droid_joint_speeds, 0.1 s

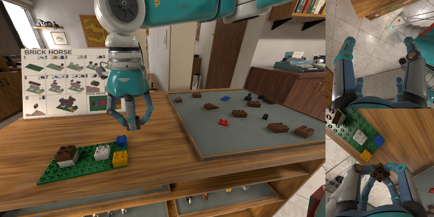R joints 81 46 -81 114 -95 80 17, 387 -131 940, 1 1 -100, -39 -92 -1, 25, tips 0 -18 123, 19 0 122, 0 20 122, -19 0 122. L joints 127 89 -80 108 -47 114 -35, 305 326 1307, 0 0 -100, 0 -100 0, 126, tips 0 73 123, 73 0 123, 0 -73 123, -73 0 123. Torso joints 477. Base. Head -35 28. Camera 151 -53 1099, 72 -51 -46, -58 -82 0

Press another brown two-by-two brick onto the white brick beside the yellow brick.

[0.09, -0.65, 0.00, -0.76, 0.01, 0.02, -0.11, 0.92, 0.000, 0.000, 0.000, 0.000, 0.000, 0.000, 0.000, 0.000, 0.000, 0.000, 0.000, 0.000, 0.00, -0.01, 0.00, 0.00, 0.00, 0.00, 0.01, 0.00, 0.000, 0.000, 0.000, 0.000, 0.000, 0.000, 0.000, 0.000, 0.000, 0.000, 0.000, 0.000, 0.000, 0.000, 0.000, 0.00, 0.00, 0.00]
